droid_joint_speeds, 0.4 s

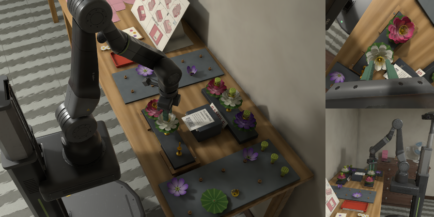R joints -10 22 113 0 45 49, 402 -7 949, 0 0 -100, 63 78 0, 31. Torso joints 466. Base. Camera 65 -868 2060, 23 61 -76, 94 -34 0

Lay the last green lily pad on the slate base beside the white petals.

[0.00, -0.02, -0.01, 0.00, 0.04, 0.00, 0.72, 0.000, 0.000, 0.000, 0.000]
